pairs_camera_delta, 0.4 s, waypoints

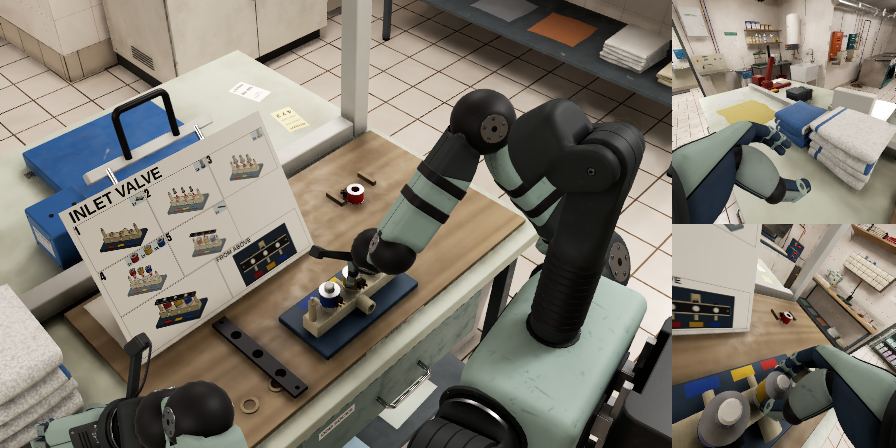R 31 89 1315, -24 66 71, 27 -66 70, 32, tips 13 16 105, 21 60 106, 6 60 105, -9 36 47. L -324 243 900, -32 10 94, 89 -31 34, 44, tips 13 -11 104, 19 -67 105, 5 -68 105, -8 -33 56. Camera 1060, 0 -73 -68

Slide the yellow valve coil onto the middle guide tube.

R: position x=+0 y=+0 z=+0 grip=+17 thumb thumb_x=+0 thumb_y=-6 thumb_z=+0 index index_x=-1 index_y=+10 index_z=+0 middle middle_x=+0 middle_y=+9 middle_z=+0 ring ring_x=+0 ring_y=-1 ring_z=+4 | L: position x=+0 y=+0 z=+0 grip=+1 thumb thumb_x=+0 thumb_y=+0 thumb_z=+0 index index_x=+0 index_y=+0 index_z=+0 middle middle_x=+0 middle_y=+0 middle_z=+0 ring ring_x=+0 ring_y=+0 ring_z=+0
